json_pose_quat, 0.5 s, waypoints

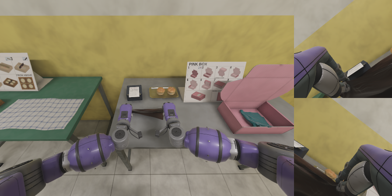R 533 -109 96, 70 2 -71, 71 2 70, 0, tips 14 36 125, 21 46 124, 5 46 125, -12 47 122. L 526 102 94, 71 2 -71, -71 -2 -71, 0, tips 16 -38 124, 21 -50 126, 3 -45 124, -13 -47 121. Base. Head 0 45. Camera 138 0 581, 71 0 -71, 0 -100 0
{"right": {"position": [0.533, -0.109, 0.096], "rotation": [0.265, 0.646, 0.663, 0.271], "gripper": 0.000, "thumb": [0.014, 0.036, 0.125], "index": [0.021, 0.046, 0.124], "middle": [0.005, 0.046, 0.125], "ring": [-0.012, 0.047, 0.122]}, "left": {"position": [0.526, 0.102, 0.094], "rotation": [0.274, -0.662, 0.645, -0.265], "gripper": 0.000, "thumb": [0.016, -0.038, 0.124], "index": [0.021, -0.050, 0.126], "middle": [0.003, -0.045, 0.124], "ring": [-0.013, -0.047, 0.121]}, "base": [0.000, 0.000, 0.000], "head": [-0.002, 0.784]}

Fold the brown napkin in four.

{"right": {"position": [0.466, -0.112, 0.065], "rotation": [0.265, 0.646, 0.663, 0.270], "thumb": [0.021, 0.078, 0.101], "index": [0.017, 0.024, 0.111], "middle": [0.005, 0.034, 0.118]}, "left": {"position": [0.459, 0.101, 0.064], "rotation": [0.275, -0.663, 0.644, -0.265], "thumb": [0.021, -0.079, 0.100], "index": [0.018, -0.024, 0.111], "middle": [0.006, -0.034, 0.118], "ring": [-0.013, -0.048, 0.121]}}
